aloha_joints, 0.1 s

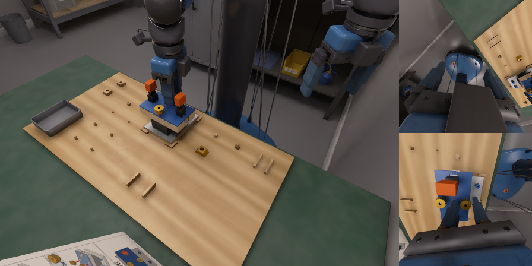R joints 17 -11 106 0 -94 -80, 353 -299 110, 0 0 -100, -89 45 0, 33. L joints -24 12 96 0 -108 24, 468 40 202, 0 0 -100, 0 -100 0, 94. Torso joints 845. Base. Camera 823 -280 481, -66 8 -74, 10 99 2
[-0.424, 0.211, 1.674, 0.000, -1.885, 0.424, 1.00, 0.293, -0.196, 1.844, -0.002, -1.647, -1.401, 0.35, 0.845, 0.000, 0.000, 0.000]

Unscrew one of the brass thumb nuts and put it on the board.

[-0.424, 0.211, 1.674, 0.000, -1.885, 0.424, 1.00, 0.293, -0.195, 1.842, -0.002, -1.647, -0.886, 0.35, 0.845, 0.000, 0.000, 0.000]
